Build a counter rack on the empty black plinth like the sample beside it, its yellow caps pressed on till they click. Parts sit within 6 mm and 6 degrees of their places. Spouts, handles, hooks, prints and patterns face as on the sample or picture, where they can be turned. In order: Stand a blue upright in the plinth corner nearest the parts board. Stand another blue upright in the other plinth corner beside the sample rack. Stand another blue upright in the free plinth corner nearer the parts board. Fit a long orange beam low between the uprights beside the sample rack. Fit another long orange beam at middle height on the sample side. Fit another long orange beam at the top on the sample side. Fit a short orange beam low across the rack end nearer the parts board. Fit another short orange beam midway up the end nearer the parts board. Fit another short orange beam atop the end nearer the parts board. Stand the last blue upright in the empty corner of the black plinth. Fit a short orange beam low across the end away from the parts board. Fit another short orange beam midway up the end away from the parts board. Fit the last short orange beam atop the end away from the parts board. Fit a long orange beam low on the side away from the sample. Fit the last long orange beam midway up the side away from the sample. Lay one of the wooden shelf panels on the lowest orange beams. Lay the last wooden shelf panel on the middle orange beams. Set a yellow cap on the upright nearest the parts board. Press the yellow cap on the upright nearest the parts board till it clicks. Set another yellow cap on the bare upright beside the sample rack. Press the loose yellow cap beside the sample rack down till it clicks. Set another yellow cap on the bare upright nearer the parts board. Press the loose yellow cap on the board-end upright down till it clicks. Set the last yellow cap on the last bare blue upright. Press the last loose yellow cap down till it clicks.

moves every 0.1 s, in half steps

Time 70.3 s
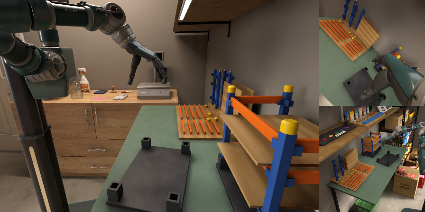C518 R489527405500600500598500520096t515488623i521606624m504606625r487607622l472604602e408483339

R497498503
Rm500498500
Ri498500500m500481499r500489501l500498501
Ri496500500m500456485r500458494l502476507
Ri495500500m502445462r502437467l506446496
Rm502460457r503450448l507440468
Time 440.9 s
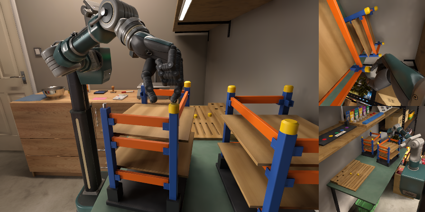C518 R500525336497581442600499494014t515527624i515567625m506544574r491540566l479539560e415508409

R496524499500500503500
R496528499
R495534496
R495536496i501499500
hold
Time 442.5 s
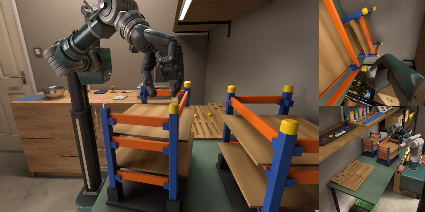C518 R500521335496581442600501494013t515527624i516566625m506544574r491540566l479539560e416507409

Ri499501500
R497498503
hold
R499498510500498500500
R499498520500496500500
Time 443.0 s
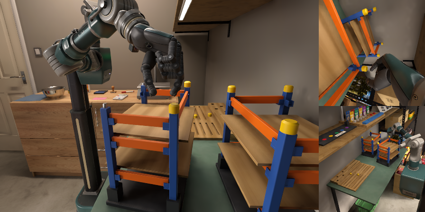C518 R500521336496581442600501495014t515527624i516567625m506544574r491540566l479539560e416507409

R499498541500490500500
R500498564498482499500
R502500586498474499500
R503502603501470498500
R505502613503468500500
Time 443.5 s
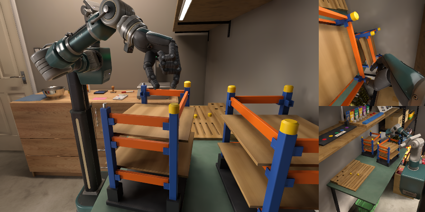C518 R502521355509581442599500514014t515527624i516567625m506544574r491540566l479539560e406511407

R508504616503466500500
R511504615500466500500
R511506613500466500500
R512510611503464500500
R515512611503464500500
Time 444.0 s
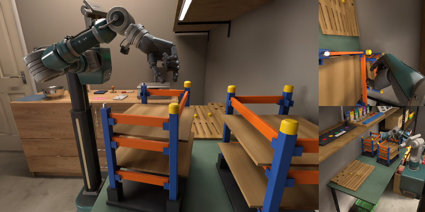C518 R506523384526581447590500544014t515527624i516567625m506544574r491540566l479539560e399513407

R518518611502464501500
R522522609500464500500
R527528606501464498500
R530536600501464498500
R532542597502464501500
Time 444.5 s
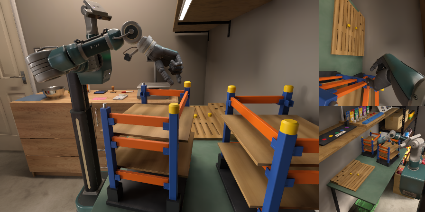C518 R514530410541581458572500570014t515527624i516567625m506544574r491540566l479539560e401513407

R534548595502464501500
R535552591500464500500
R536558587500464500500
R536560584500464500500
R537562582500466500500
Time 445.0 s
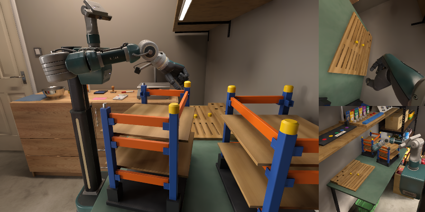C518 R525545433552581473546500589014t515527624i516567625m506544574r491540566l479539560e411514408

R537560585501468498500
R537560585501470498500
R537558585500472500500
R537556588500472500500
R537554588500472500500e573492523
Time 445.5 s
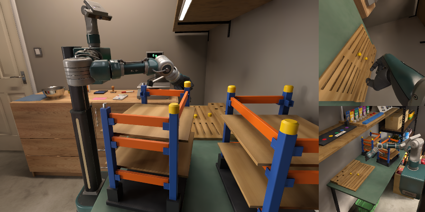C518 R536561456557581488521500598014t515527624i516567625m506544574r491540566l479539560e427518412

R537556588500474500500e573492529
R537550582498474499500e572510533
R534558583500474500500e571528538
R534556577501476498500
R531558572498478499500
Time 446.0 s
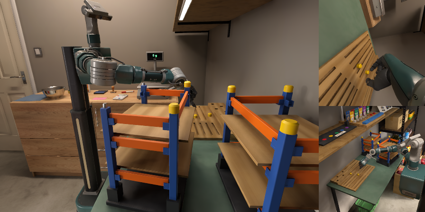C518 R546576477558581501499500600014t515527624i516567625m506544574r491540566l479539560e446520421

R526556562498482499500
R519552551500486500500
R512546535500490500500
R506532518
R501518508501498498500
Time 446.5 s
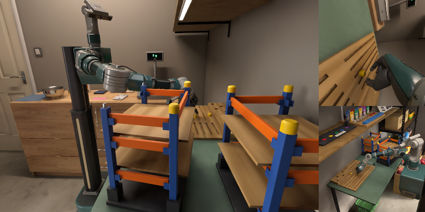C518 R550587486558581506489501599014t515527624i516567625m506544574r491540566l479539560e455529429

hold
hold
hold
R497498503
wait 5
R499498502
hold
R499498502
hold
hold
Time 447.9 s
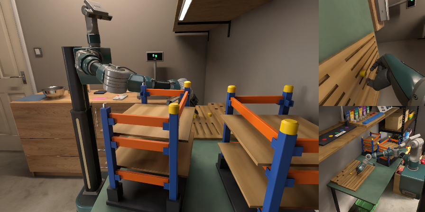C518 R550588486558581507489500599014t515527624i516567625m506544574r491540566l479539560e455530429

R497504503
R497512503497500500500
R499522502
R500526503e505508507
R499522502
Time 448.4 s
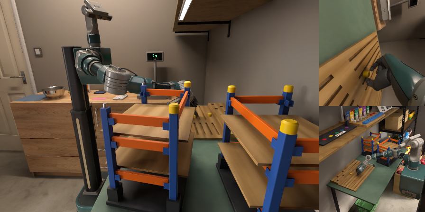C518 R551592486558581506489501599014t515527624i516567625m506544574r491540566l479539560e455531430

R499514502
hold
hold
hold
Rt500504500i500496500
hold
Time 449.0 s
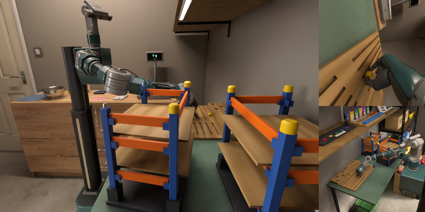C518 R551594486558581506489501599013t515527624i516566625m506544574r491540566l479539560e456532430

Rt500504500i500496500
Rt500504500i500496500
Rt500502499i500498499
Rt500503499i500496499m500500497r499500498l500500498
Rt500505499i500495499r500500497
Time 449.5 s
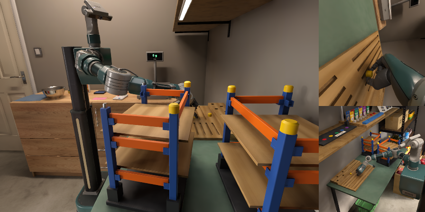C518 R551594486558581506489501599008t515530624i515563625m506544573r490540565l479539559e456532430

Rm500500497r500500497l500500497
Rm500500497r500500497
Rr500501498l500501498
hold
R497492503
R497482503
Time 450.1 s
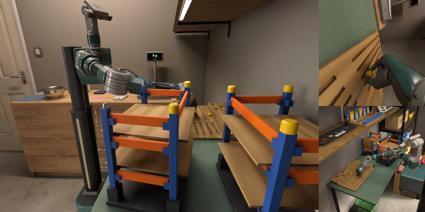C518 R551594486558581506489501599008t515530624i515563626m506544569r490541561l478540555e456531430

R493468496
R483456486
R474446469
R463442457500502500500
R454442447e450470460
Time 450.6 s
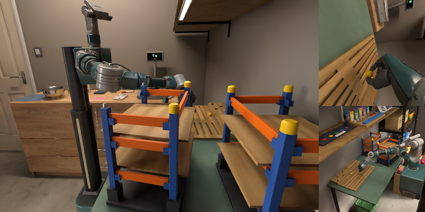C518 R546583480558581505489501599008t515530624i515563626m506544569r490541561l478540555e449526424

R450440441500502500500e443466459
R446440437500502500500
R444440436500504500500
R443440432
R441440430499504502500
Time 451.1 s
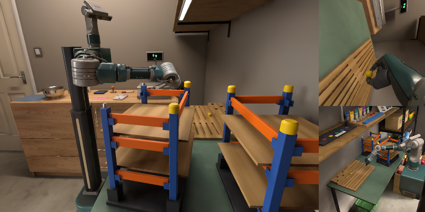C518 R531566461559581504492501600008t515530624i515563626m506544569r490541561l478540555e432519413

R443438429
R441438430500504500500
R441438430
R441438430500502500500
R441438430499504502500
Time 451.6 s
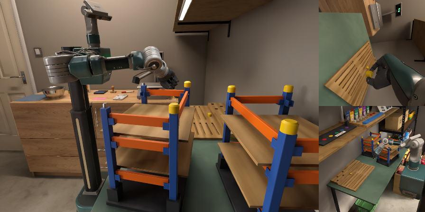C518 R516550443559581503495501600008t515530624i515563626m506544569r490541561l478540555e413515408

R441438430
R443438432500504500500
R441438430500506500500
R441438430499506502500
R441438430499506502500
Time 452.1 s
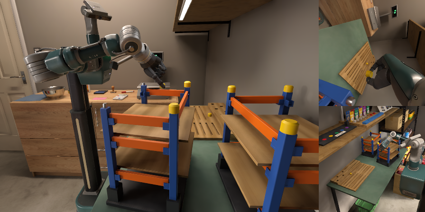C518 R500534424559581500500501600008t515530624i515563626m506544569r490541561l478540555e399513407

R441442430500506500500
R439448433500506500500
R439458442499506502500
R447470454499506502500
R461486469500504500500
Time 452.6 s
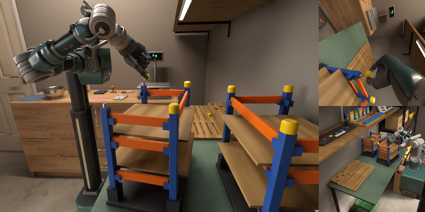C518 R486523408559581497505500600008t515530624i515563626m506544569r490541561l478540555e390513408

R476502482
R488508492500502500500
hold
hold
R499498504
hold
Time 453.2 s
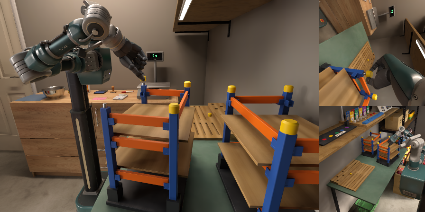C518 R484524406559581496506500600008t515530624i515563626m506544569r490541561l478540555e387513408

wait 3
R500500503
R500502503500500503500
R500502500
R500502500
R499504502
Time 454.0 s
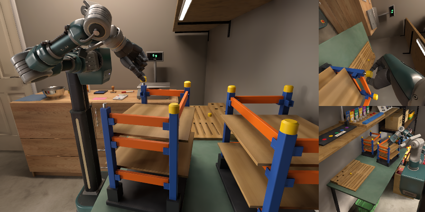C518 R484525406558582497506500600008t515530624i515563626m506544569r490541561l478540555e388513408

R497506503
R497506503
R497508503
R497508503
R497506503
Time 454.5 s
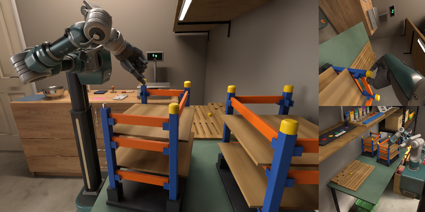C518 R484527406558582496506500600008t515530624i515563626m506544569r490541561l478540555e387513408

R497504503e503506497
hold
hold
hold
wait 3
Rt500502499i500498499
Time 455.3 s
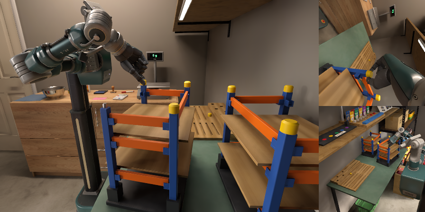C518 R484528406558582497506500600008t515530624i515563626m506544569r490541561l478540555e387514408

Rt500499500i500499500
Ri500501500
Rt500499500i500502500
Rt500498500i500503500
Rt500497500i499503500
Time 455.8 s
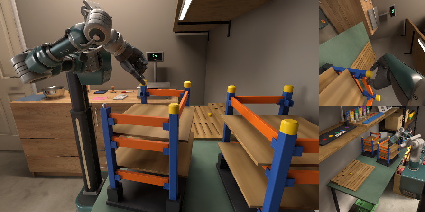C518 R484528406558582497506500600012t515528624i515565626m506544569r490541561l478540555e387514408

Rt500498500i499503500m500500501r500500501l500500501
Ri500502500m500500502r500500502l500500502
R499490504m500500502r500499503
R499478504m500500502r500499503l500500502
R497472497m500500502
R495476488m500500502
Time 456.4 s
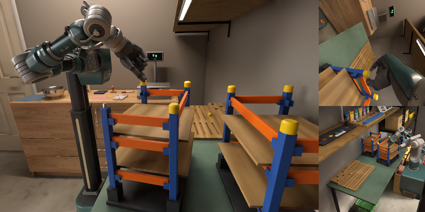C518 R484525406558581497506500600014t514526624i515568626m506544572r490540565l478540558e388514408

R493484481r500500501l501499501
R493494478m500500501l501499501
R494500482501500498500
R495502493m500500501
hold
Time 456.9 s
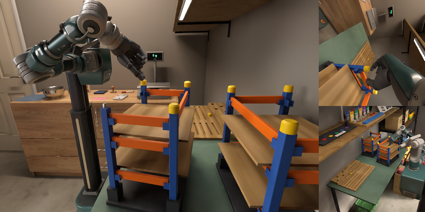C518 R483523401558581497506499600014t514526624i515568626m506544574r491540566l479539559e390514408

hold
R497498503
R499502502
R499508502
R497512503
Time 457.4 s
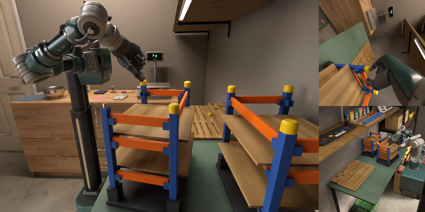C518 R483524401559581497506499600014t514526624i515568626m506544574r491540566l479539559e389514408

R497514503
R499518502
R500524500
R500528500
R501532498
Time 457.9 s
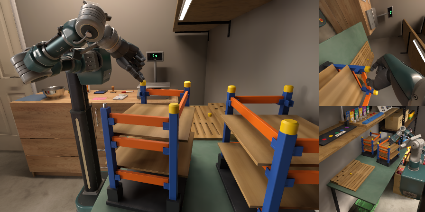C518 R482524402560580498506498600014t514526624i515567625m506544574r491540566l479539559e388514408

R501534498
R504534498
hold
hold
R505534497493500508500
R505528497
